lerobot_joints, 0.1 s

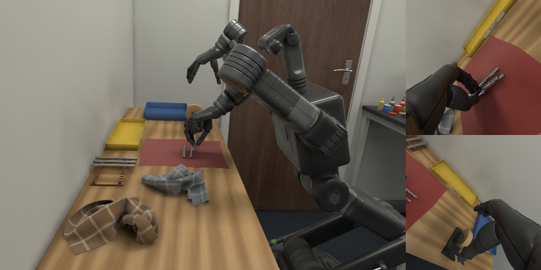R joints 150 54 -78 123 -82 109 -117, 413 -227 1023, 0 -17 -98, 100 0 0, 96, tips 15 -12 123, 21 106 124, 4 106 125, -13 107 122, -28 104 102. L joints 143 12 -104 126 73 -87 104, 453 3 845, 16 19 -97, -98 12 -14, 5, tips 14 -37 124, 24 -56 126, 7 -58 125, -10 -43 56, -22 -42 51. Torso joints 98. Base. Camera 539 1079 1231, -10 -94 -32, -100 8 6
{"right_j1.pos": 150.4, "right_j2.pos": 54.1, "right_j3.pos": -78.4, "right_j4.pos": 122.7, "right_j5.pos": -82.2, "right_j6.pos": 108.9, "right_j7.pos": -117.0, "right_grip.pos": 100, "right_thumb_x.pos": 14.9, "right_thumb_y.pos": -12.0, "right_thumb_z.pos": 123.1, "right_index_x.pos": 21.1, "right_index_y.pos": 105.7, "right_index_z.pos": 124.2, "right_middle_x.pos": 4.0, "right_middle_y.pos": 106.3, "right_middle_z.pos": 125.3, "right_ring_x.pos": -12.5, "right_ring_y.pos": 106.7, "right_ring_z.pos": 121.6, "right_little_x.pos": -28.1, "right_little_y.pos": 104.4, "right_little_z.pos": 102.2, "left_j1.pos": 143.3, "left_j2.pos": 11.9, "left_j3.pos": -104.4, "left_j4.pos": 125.5, "left_j5.pos": 73.2, "left_j6.pos": -87.3, "left_j7.pos": 103.7, "left_grip.pos": 5, "left_thumb_x.pos": 13.8, "left_thumb_y.pos": -37.5, "left_thumb_z.pos": 124.0, "left_index_x.pos": 24.0, "left_index_y.pos": -56.3, "left_index_z.pos": 126.1, "left_middle_x.pos": 6.6, "left_middle_y.pos": -57.8, "left_middle_z.pos": 124.8, "left_ring_x.pos": -10.5, "left_ring_y.pos": -43.4, "left_ring_z.pos": 55.6, "left_little_x.pos": -22.0, "left_little_y.pos": -41.8, "left_little_z.pos": 50.8, "t1.pos": 97.7, "forward.pos": 0.0, "left.pos": 0.0, "turn_left.pos": 0.0}

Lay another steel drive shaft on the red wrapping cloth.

{"right_j1.pos": 150.4, "right_j2.pos": 54.0, "right_j3.pos": -78.4, "right_j4.pos": 122.7, "right_j5.pos": -82.2, "right_j6.pos": 108.9, "right_j7.pos": -116.9, "right_grip.pos": 100, "right_thumb_x.pos": 14.9, "right_thumb_y.pos": -12.0, "right_thumb_z.pos": 123.1, "right_index_x.pos": 21.1, "right_index_y.pos": 105.6, "right_index_z.pos": 124.2, "right_middle_x.pos": 3.9, "right_middle_y.pos": 106.3, "right_middle_z.pos": 125.3, "right_ring_x.pos": -12.6, "right_ring_y.pos": 106.7, "right_ring_z.pos": 121.6, "right_little_x.pos": -28.2, "right_little_y.pos": 104.3, "right_little_z.pos": 102.2, "left_j1.pos": 142.5, "left_j2.pos": 8.5, "left_j3.pos": -104.2, "left_j4.pos": 125.1, "left_j5.pos": 75.1, "left_j6.pos": -89.9, "left_j7.pos": 108.8, "left_grip.pos": 0, "left_thumb_x.pos": 18.8, "left_thumb_y.pos": -54.5, "left_thumb_z.pos": 118.0, "left_index_x.pos": 22.0, "left_index_y.pos": -47.1, "left_index_z.pos": 122.9, "left_middle_x.pos": 6.0, "left_middle_y.pos": -51.3, "left_middle_z.pos": 121.8, "left_ring_x.pos": -10.7, "left_ring_y.pos": -43.7, "left_ring_z.pos": 55.3, "left_little_x.pos": -21.3, "left_little_y.pos": -41.0, "left_little_z.pos": 51.4, "t1.pos": 97.8, "forward.pos": 0.1, "left.pos": 0.1, "turn_left.pos": 0.0}
